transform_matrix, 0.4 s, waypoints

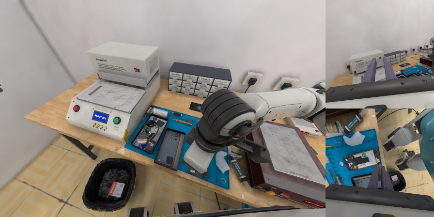R 263 -120 93, 0 0 -100, -71 70 0, 9. L 377 345 355, 73 -68 1, -68 -73 0, 24. Base. Head -5 46. Camera 150 -7 485, 70 -6 -72, -9 -100 0
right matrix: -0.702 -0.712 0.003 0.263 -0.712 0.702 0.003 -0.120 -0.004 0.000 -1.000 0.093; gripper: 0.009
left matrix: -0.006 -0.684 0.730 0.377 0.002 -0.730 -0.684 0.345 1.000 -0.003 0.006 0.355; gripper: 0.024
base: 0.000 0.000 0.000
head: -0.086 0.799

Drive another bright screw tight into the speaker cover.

right matrix: -0.644 -0.765 0.010 0.262 -0.765 0.644 0.001 -0.119 -0.008 -0.007 -1.000 0.090; gripper: 0.000
left matrix: -0.006 -0.684 0.730 0.377 0.002 -0.730 -0.684 0.345 1.000 -0.002 0.006 0.354
